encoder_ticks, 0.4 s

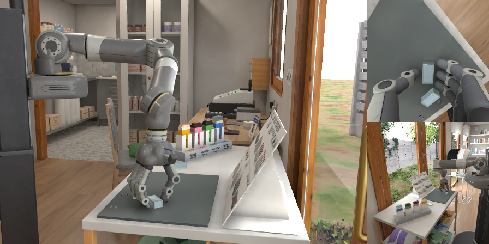R joints 16 91 -68 100 71 79 34, 277 -486 33, -4 -1 -100, -99 -11 4, 42, tips 0 -33 175, 30 31 178, 0 31 178, -30 31 178. Torso joints 892. Base. Camera -69 -1455 438, 41 90 -17, 91 -41 1
2232,3080,1277,3188,2850,2947,2438,42,0,-33,175,30,31,178,0,31,178,-30,31,178,892,0,0,2048

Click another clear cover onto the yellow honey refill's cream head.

2232,3080,1277,3189,2851,2947,2437,31,0,-28,175,30,23,178,0,25,178,-30,25,178,892,0,0,2048
